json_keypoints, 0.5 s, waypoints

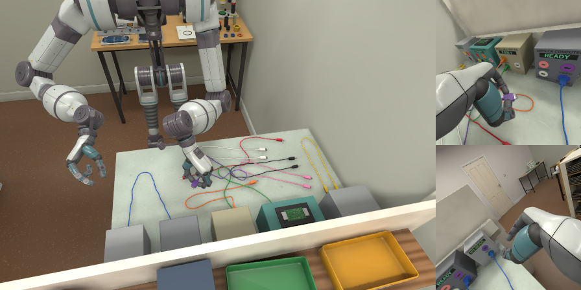R 608 -265 160, 74 51 -44, 57 -82 1, 12, tips 22 35 153, 23 80 155, 8 55 93. L 655 90 89, 16 -15 -98, -66 -75 1, 6, tips 24 -39 133, 27 -74 136, 9 -55 79. Base. Camera 1180 28 943, -63 17 -76, 21 98 4
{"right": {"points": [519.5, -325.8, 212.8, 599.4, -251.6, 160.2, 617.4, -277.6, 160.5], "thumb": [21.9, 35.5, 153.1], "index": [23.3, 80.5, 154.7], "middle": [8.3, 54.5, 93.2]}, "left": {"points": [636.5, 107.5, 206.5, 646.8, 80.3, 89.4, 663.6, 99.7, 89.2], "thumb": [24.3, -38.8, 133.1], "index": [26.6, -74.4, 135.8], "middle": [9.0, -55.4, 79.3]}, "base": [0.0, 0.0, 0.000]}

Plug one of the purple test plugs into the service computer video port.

{"right": {"points": [519.4, -326.7, 212.9, 599.3, -252.3, 160.5, 617.3, -278.3, 160.7], "thumb": [21.8, 34.8, 153.8], "index": [23.3, 81.0, 154.8], "middle": [8.3, 54.6, 93.3]}, "left": {"points": [669.2, 10.9, 206.7, 715.3, -5.9, 96.7, 718.1, 13.9, 96.7], "thumb": [27.3, -60.8, 123.1], "index": [31.2, -53.2, 122.7], "middle": [9.0, -55.4, 79.5]}}
